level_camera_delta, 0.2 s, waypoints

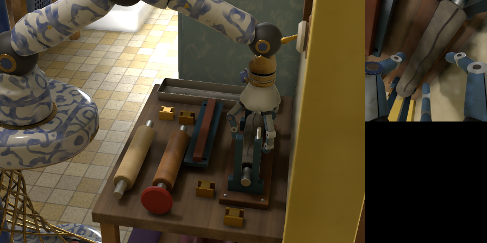R 176 753 1091, 0 100 1, 98 0 -20, 85, tips 0 -51 147, 43 25 147, -44 25 147. Base. Camera 840, 0 55 84, 100 0 0

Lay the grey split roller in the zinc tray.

R500517500500500500501t500500500i500500500m500500500
